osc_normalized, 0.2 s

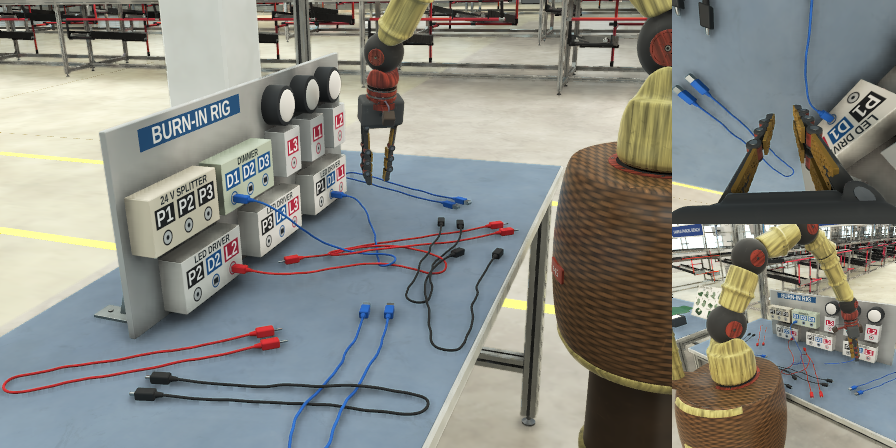R 484 -441 88, 6 -20 -98, 98 18 2, 30. Camera 572 1162 558, 1 -94 -35, -100 1 -4

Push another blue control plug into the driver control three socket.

[-0.114, 0.009, 0.001, -0.006, -0.001, -0.416, 0.55]
